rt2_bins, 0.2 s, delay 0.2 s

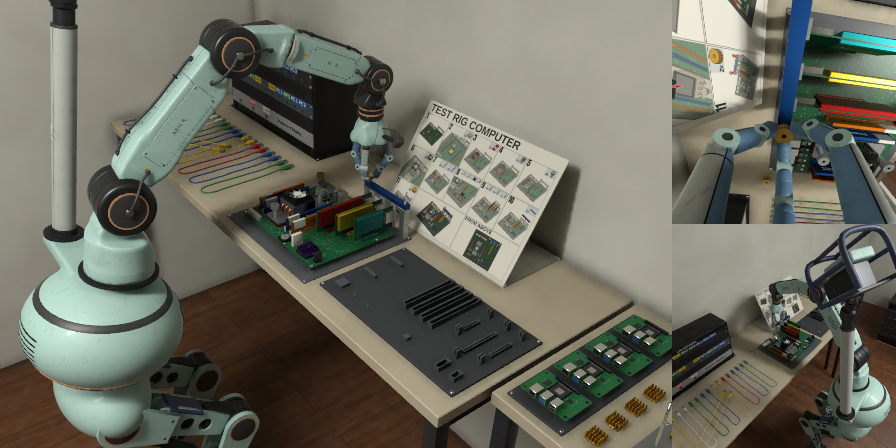R 547 -78 113, 0 1 -100, -92 39 0, 17, tips 0 -17 146, 15 8 147, -14 8 147. Base. Camera -409 -1246 891, 50 69 -52, 81 -59 0

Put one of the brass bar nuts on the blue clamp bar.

0 128 128 130 128 128 128 251 128 129 128 128 128 128 128 128 128 128 128 128
